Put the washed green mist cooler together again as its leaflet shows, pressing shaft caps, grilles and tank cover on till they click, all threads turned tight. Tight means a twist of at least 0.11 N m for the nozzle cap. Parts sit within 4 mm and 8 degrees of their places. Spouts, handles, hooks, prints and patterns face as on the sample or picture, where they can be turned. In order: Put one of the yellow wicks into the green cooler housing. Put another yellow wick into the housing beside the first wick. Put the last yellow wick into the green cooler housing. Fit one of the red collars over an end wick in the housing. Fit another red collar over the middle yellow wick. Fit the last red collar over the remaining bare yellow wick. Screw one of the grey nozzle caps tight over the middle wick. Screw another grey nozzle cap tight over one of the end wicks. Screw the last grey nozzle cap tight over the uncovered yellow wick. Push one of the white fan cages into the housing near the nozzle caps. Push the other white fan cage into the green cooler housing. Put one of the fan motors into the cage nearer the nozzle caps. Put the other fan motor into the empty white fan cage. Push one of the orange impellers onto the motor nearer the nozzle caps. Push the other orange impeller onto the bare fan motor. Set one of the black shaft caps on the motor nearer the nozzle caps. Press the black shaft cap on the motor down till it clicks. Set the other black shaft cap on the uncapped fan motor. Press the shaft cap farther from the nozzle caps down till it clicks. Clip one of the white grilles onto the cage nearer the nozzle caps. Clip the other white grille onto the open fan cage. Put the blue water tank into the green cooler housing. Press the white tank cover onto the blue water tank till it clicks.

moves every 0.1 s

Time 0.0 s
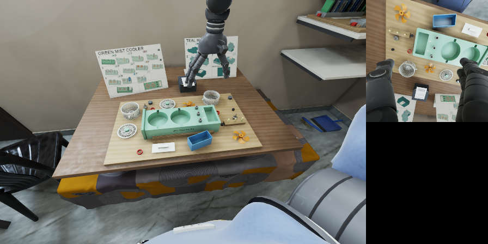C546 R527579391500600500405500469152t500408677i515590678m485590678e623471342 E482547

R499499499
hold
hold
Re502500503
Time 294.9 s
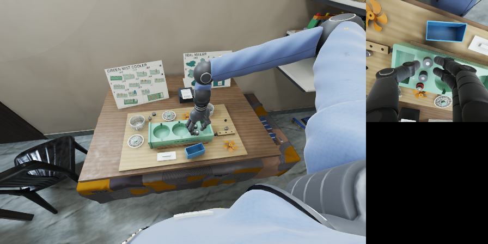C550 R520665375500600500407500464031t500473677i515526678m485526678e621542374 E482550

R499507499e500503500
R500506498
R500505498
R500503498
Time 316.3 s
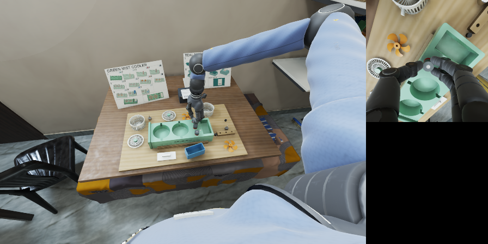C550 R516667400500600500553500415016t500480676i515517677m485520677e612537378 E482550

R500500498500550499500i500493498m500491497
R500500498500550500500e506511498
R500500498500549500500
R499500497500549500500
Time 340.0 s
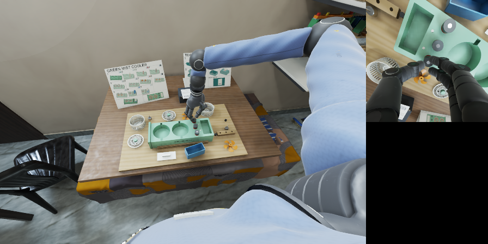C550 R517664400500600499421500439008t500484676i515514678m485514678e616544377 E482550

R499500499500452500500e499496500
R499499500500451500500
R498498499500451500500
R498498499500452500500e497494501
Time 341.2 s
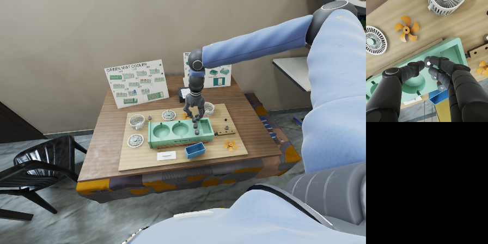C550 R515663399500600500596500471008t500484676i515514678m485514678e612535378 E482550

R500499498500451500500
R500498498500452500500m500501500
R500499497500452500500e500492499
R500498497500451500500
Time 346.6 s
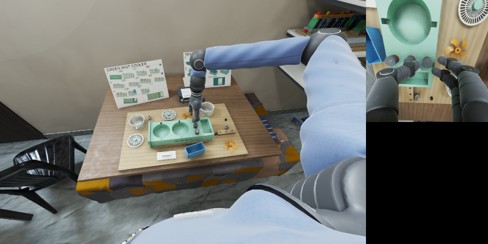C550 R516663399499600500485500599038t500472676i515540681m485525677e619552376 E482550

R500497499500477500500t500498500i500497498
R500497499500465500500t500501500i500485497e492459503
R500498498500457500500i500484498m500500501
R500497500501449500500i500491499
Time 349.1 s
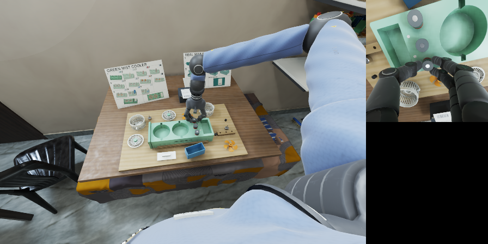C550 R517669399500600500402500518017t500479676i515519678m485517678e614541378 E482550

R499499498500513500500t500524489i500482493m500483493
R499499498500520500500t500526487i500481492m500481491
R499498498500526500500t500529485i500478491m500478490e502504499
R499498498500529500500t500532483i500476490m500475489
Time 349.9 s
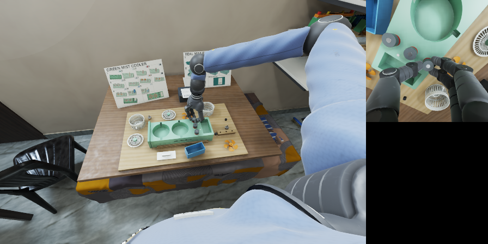C550 R517668399500600499438500579013t500481675i515518677m485515677e615543377 E482550

hold
hold
R499488499t500527487i500479492m500481492
R499480499500500500500t500510497i500493498m500493498
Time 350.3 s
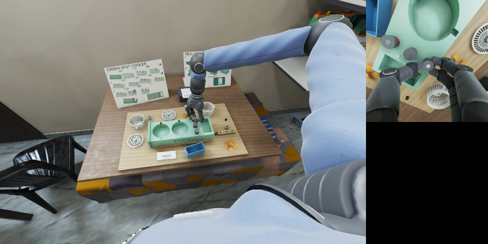C550 R516665398499600499439500579014t500481675i515518677m485515677e616543377 E482550

R499483499500493500500t500499500i500501500m500501500
R501493499500483499500t500498500i500501499m500502500e500494500
R501497500500472499500t500497499i500502499m500503499e498493501
R501498500500462500500t500496500i500502499m500504500
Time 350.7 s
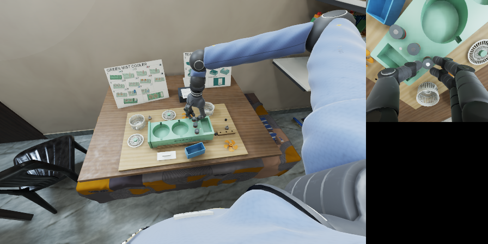C550 R517663399500600499417500556020t500477675i515522677m485518677e615540377 E482550

R500498499500458500500t500495500i500503499m500508500
R500499499500460500500t500497501i500504501m500507501e499495500
R499502499500475500500t500498501
R499506499
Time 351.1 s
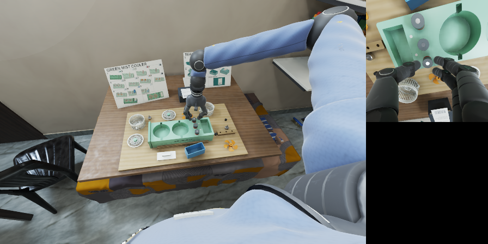C550 R517664399500600499401500513030t500473676i515526678m485525678e615538377 E482550

R500507499
R500507499
R499506498
R499504498
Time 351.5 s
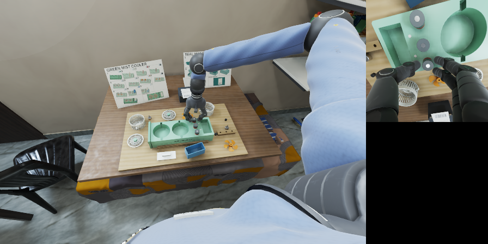C550 R517667399500600499401500513030t500473677i515526678m485525678e614540377 E482550

hold
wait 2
Rt500505500i500495500m500496501
hold
R499499499500501500500t500505500i500495500m500495500
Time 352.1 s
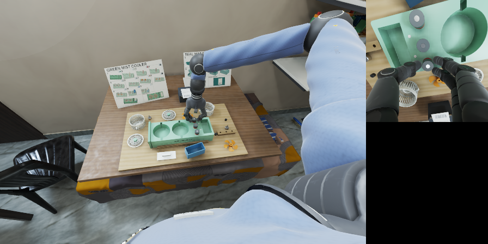C550 R517668399500600499401500513024t500476677i515523678m485523678e614541377 E482550

Rt500505500i500495500m500494500
R499498498500501500500t500501500i500495500m500494500
Ri500499500m500495500
R499499499500502500500t500509497i500494498m500495498
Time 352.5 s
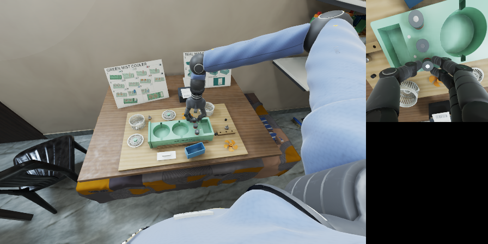C550 R517668399500600499401500515019t500477677i515520679m485519679e614541377 E482550

R500499499500503500500t500524490i500484493m500484493
R500499498500507500500t500536481i500474488m500474487
R499498498501512500500t500538479i500471486m500471486
R499498498501520499500t500537479e501502500
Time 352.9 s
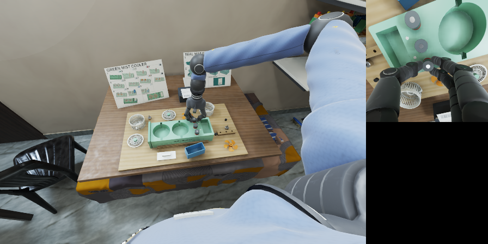C550 R517668399499600499403500525014t500481676i515518678m485516677e615542377 E482550

R499498498500526499500i500471486
R498498499500529500500
R499498499500530500500e503506499
R500499499500531500500
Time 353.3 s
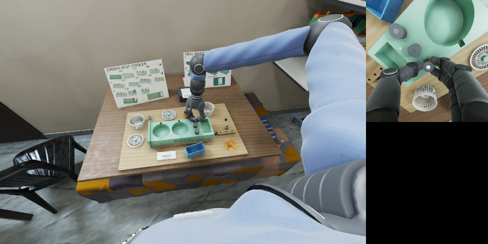C550 R517668398499600499421500561013t500481676i515515677m485518678e615543377 E482550

R500499499500529499500i500476489m500469485
R500499500500518499500
R500499500500507500500i500479490m500466484
hold
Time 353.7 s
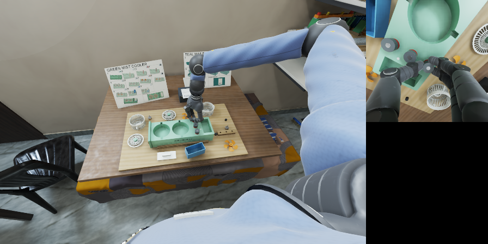C550 R516668398500600500440500580012t500482676i515512676m485521678e616545377 E482550

hold
Rt500519492i500490496m500481494
Rt500499500i500499500m500499500
Rt500499500i500501500m500501500
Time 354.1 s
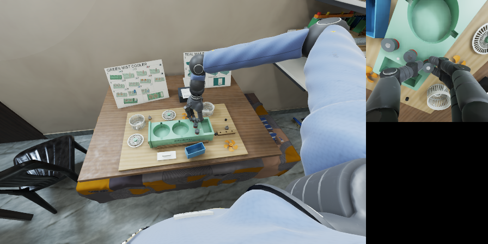C550 R516668399500600500440500580015t500480676i515513677m485522679e616545377 E482550

Rt500498500i500502500m500502500
Rt500497500i500504500m500504500
Rt500493500i500511500m500506500
Rt500492500i500514500m500504499
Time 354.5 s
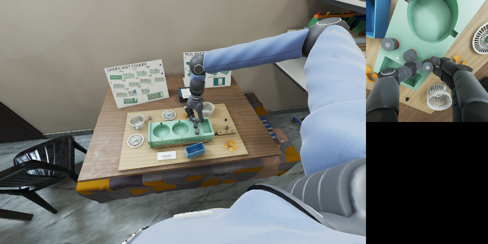C550 R516668398500600499440500580021t500477676i515516677m485525679e616545377 E482550

Rt500492500i500515501m500501499
Rt500496500i500507501
Rt500498501i500501501
R499496498
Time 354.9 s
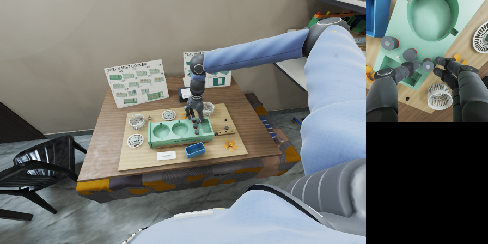C550 R517668399500600500440500580034t500471676i515528678m485527678e616545377 E482550

R499491498
R499488498i500499500e501492499
R499488499e501492499
R499491499t500501500
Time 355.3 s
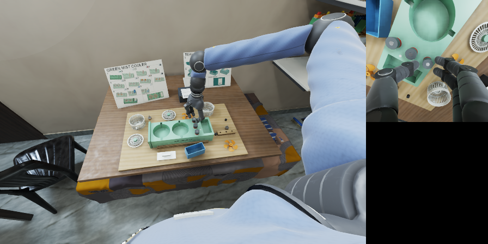C550 R517664399500600500440500580035t500470677i515527678m485527678e616542377 E482550

Rt500502500
hold
hold
hold
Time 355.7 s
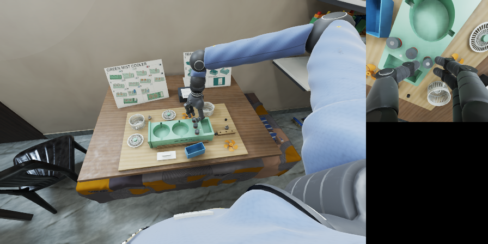C550 R517663399500600500440500580033t500472677i515527678m485527678e616541377 E482550

hold
hold
hold
hold
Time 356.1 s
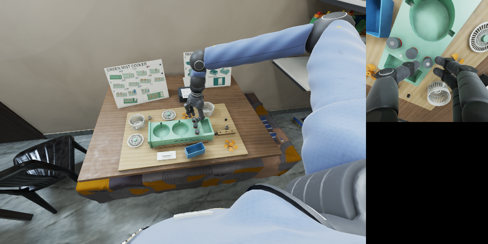C550 R517663398500600500440500580033t500472677i515527678m485527678e616541377 E482550

hold
R501497501501500499500t500497500i500503500m500503500
R503495504t500488500i500512500m500512500
R506495509500498500500t500480500i500520500m500520500
R509496514500496500500t500475500i500525500m500525500
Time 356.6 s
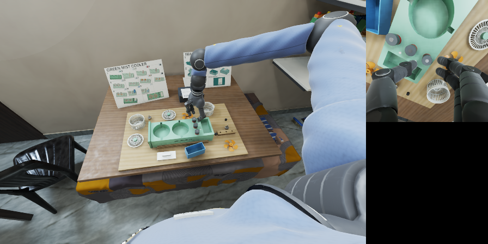C550 R518662401500600500439500580054t500461677i515537678m485537678e617541376 E482550

R512498519500492500500t500474500i500526500m500527500
R514498523500489500500t500478500i500522500m500523500
R516499525500487500500
R516499525501486500500
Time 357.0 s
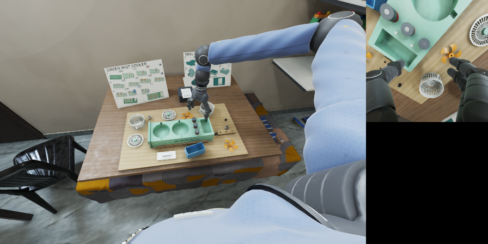C550 R524662411500600499428500569110t500433677i515565678m485566678e619540375 E482550

R516500524501486500500e503497498
R516500524501487499500
R516500525501487499500t500500499i500501500
R515501524500487500500
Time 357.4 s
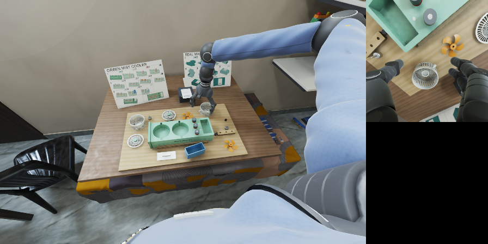C550 R531664422501600500415500553113t500431677i515567678m485567678e621540374 E482550

R516501524500486500500
R516501524501487500500
R514501522501489500500
R513501519501491500500e496500502
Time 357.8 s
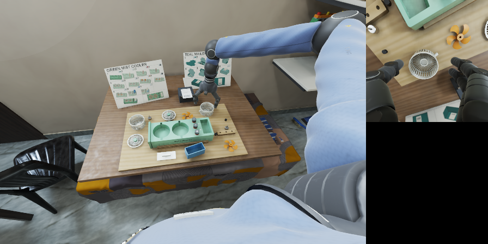C550 R538665433500600500407500536114t500431676i515567678m485568678e621540374 E482550

R510502515501494499500e496498502
R507501511501497499500
R504501506
R502500503
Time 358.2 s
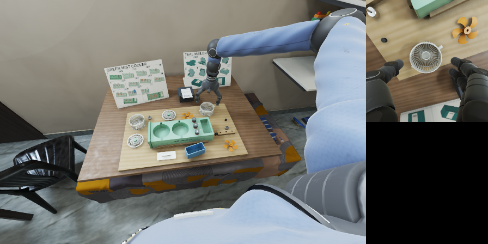C550 R542666438501600500405501530114t500431676i515567678m485568678e620539374 E482550

R501500501
R500499499500500500500
hold
hold
hold
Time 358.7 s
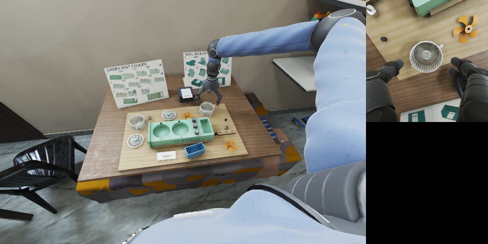C550 R542666439501600500405501530114t500431676i515567678m485568678e620539374 E482550

R499502498500498500500
R499507497500496500500
R500514496500495500500
R500519496500494500500
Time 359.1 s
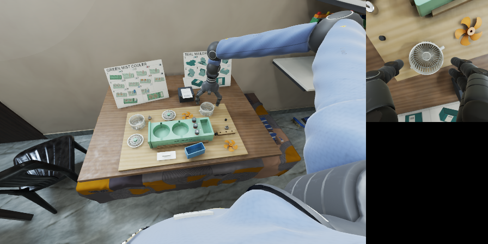C550 R542670438501600500403501525114t500431676i515567678m485568678e619541375 E482550

R500519497
R499514499
R499509499
R499505499
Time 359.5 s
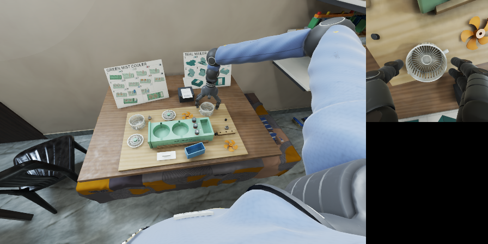C550 R542677438501600499403501522114t500431676i515567678m485568678e618545375 E482550

R500502499
hold
hold
hold
Rt500509500i500492500m500492500
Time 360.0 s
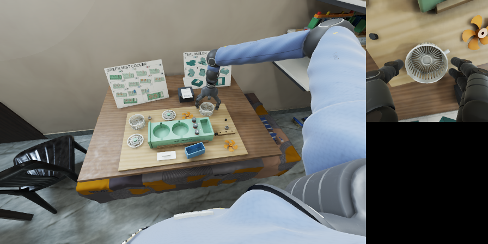C550 R542678438500600500403501522113t500432676i515567678m485567678e618545376 E482550

Rt500512500i500489500m500488500
Rt500511500i500489500m500488500
Ri500488500m500488500
Rt500496501i500499500m500499500
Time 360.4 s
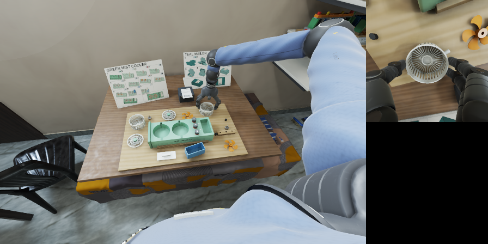C550 R542678438500600500403500522095t500439676i515557678m485557678e618545376 E482550

Rt500503501i500496500m500496500
Rt500511501i500493500m500492500
Rt500514500i500491500m500491500
R499496498t500517499i500487499m500487499
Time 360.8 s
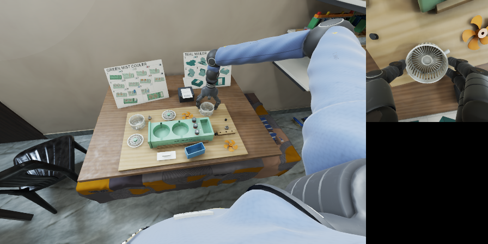C550 R542678438501600500403501522094t500440677i515557678m485556678e618545376 E482550

R499491499501499501500i500486499m500486499
R498483498501498501500e503492498
R498473497500497500500e500486499
R495466494500493500500
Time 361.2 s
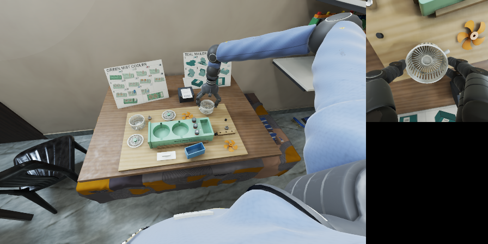C550 R542670437500600500402500518093t500440677i515556678m485556678e620541374 E482550

R492464490500488500500
R488466486500484499500
R485471483499483499500
R482476480499483500500e494485501
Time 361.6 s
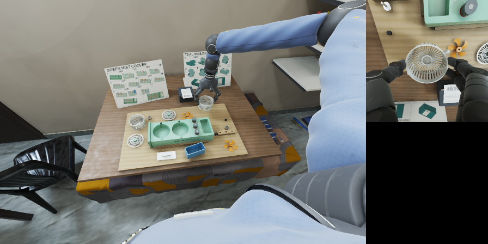C550 R537657431500600500400500495093t500440677i515556678m485556678e621534373 E482550

R480481477499483500500
R479484475500483500500
R478488474500483500500
R477490474499483500500
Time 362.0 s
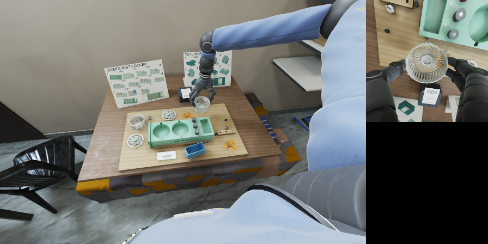C550 R528651421500600501405500469093t500440677i515556678m485556678e619529373 E482550

R477493474499483500500
R476495474500483500500e489495505
R476497473500483500500e488494505
R476498472499483500500
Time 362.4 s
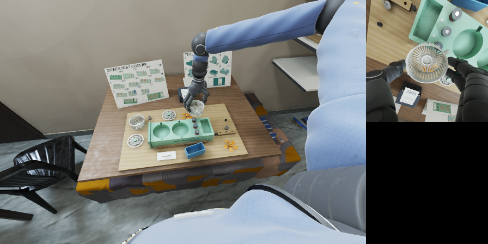C550 R518650410500600501416500446093t500440677i515556678m485556678e614526375 E482550

R477499472499483500500
R477499473500483500500
R477500473500483500500
R476500473500483500500
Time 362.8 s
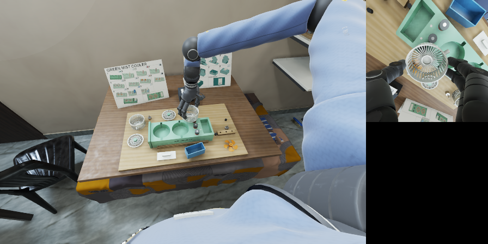C550 R509650400500600501430501428093t500440677i515556678m485556678e608525378 E482550

R476501473499483500500e483497507
R476502473499484500500
R476504473500486500500
R479507474500489500500
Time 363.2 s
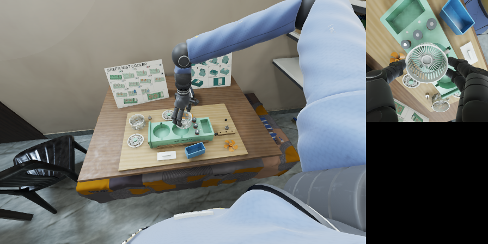C550 R498653387501600501451501413093t500440677i515556678m485556678e598524382 E482550

R483509480500494501500
R489509487499498501500
R495508494
R499505498500500500500
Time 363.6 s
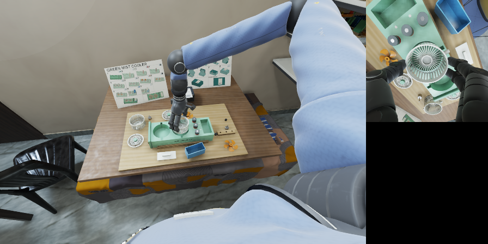C550 R495657383500600500454500411093t500440677i515556678m485556678e593527384 E482550

hold
R499499498
hold
hold
hold
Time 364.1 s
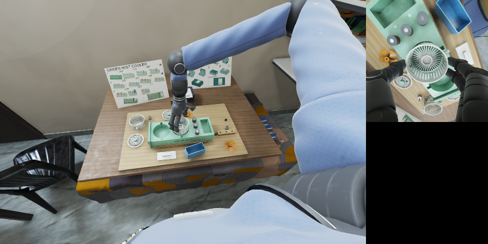C550 R495657383500600500454500411093t500440677i515556678m485556678e593528384 E482550

R500502499
R500506500e500504501
R500508500500499500500e499504501
R500509499
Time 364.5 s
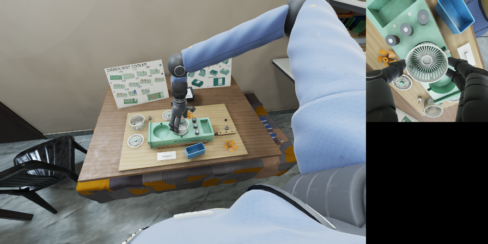C550 R495661383500600500455500411093t500440677i515556678m485556678e593529385 E482550

R500510498
R500509499
R500510498
R500512498
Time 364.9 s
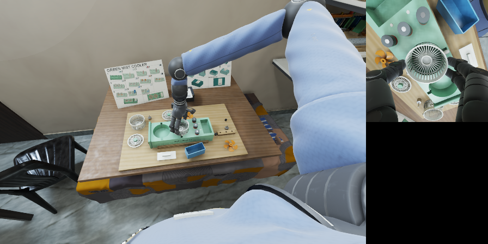C549 R495664384500600500455500411093t500439677i515555678m485555678e592531385 E482550

R500512499
R500512499
R500511498
R500509498
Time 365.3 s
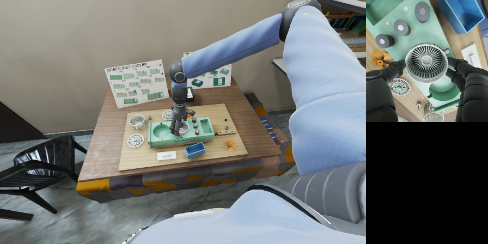C550 R495668384500600500455500411093t500439677i515555678m485555678e592534386 E482550

hold
R500503498
hold
Rt500516499i500489500m500488500
Rt500512499i500491500m500491500
Rt500504500i500497500m500497500
Rt500499500i500501500m500501500
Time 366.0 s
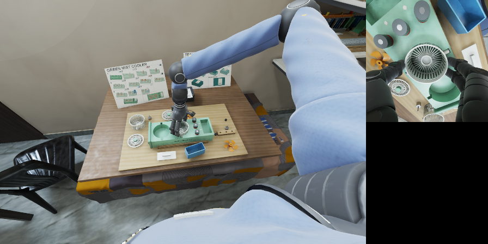C550 R495669383500600500455500411095t500438676i515556678m485555678e592535386 E482550

Rt500498501i500502500m500502500
Rt500497500i500503500m500503500
Rt500497500i500504500m500504500
Rt500493500i500512500m500512500
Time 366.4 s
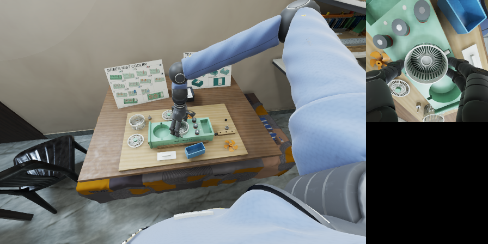C550 R495669383500600500455499411101t500435676i515559678m485559677e592535386 E482550

Rt500496500i500513500m500513500
Ri500511500m500511500
Ri500506500m500506500
Rm500502500
Ri500501500m500499500
